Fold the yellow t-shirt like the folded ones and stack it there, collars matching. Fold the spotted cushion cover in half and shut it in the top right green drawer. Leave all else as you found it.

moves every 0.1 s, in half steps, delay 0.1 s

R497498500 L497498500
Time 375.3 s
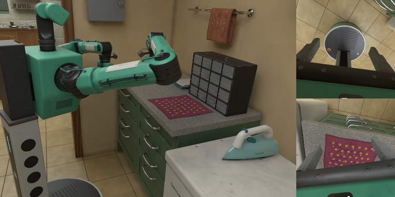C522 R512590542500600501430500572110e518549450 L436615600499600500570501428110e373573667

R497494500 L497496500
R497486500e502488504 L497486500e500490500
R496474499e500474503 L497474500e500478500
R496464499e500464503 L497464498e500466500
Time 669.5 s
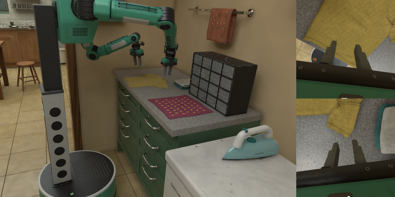C522 R539614659493599512588500548029e522511572 L483609694513599506574495433040e392590707

B503474565
B503472571
B503471576
B504470577
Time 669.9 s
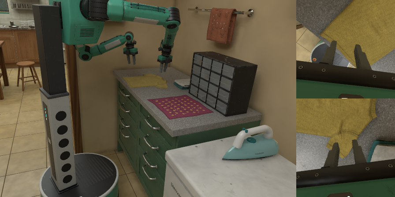C522 R531614680491599510576500565029e532511591 L469609703511599508586495449040e378590698

B504470578
B503470577
B503471574
B503473570
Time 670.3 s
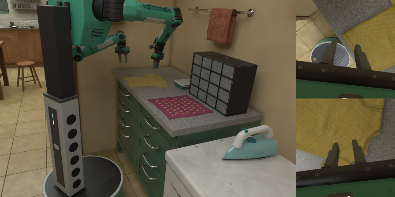C522 R517614703488599508559500581029e538511617 L451609711509599511596494471040e364590685

B503476564
B502479555
B502482546
B501485537
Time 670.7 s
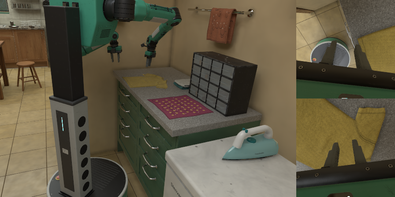C522 R502614718487599506543500590029e538511638 L436609714507599512599495489040e355590672

B501489527
B500494515
hold
hold
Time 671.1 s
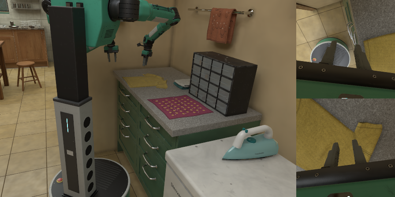C522 R496614723487599505537500593029e538511648 L430609714506599513600495496040e351590666

hold
hold
hold
R502502501500496500500 L505502496500508500500
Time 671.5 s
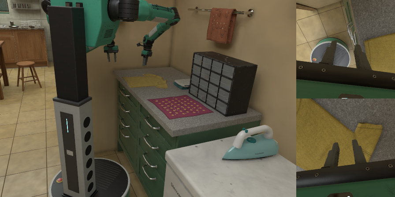C522 R496613723487599505537500593029e538511648 L430609715506599513600495496040e351590666

R502504504501490498503 L512506494499514502500
R502506507500488497500 L515510493499520502500
R504506508500486497500 L518512493499522502500
R504508508500484497500 L518514493498524503500
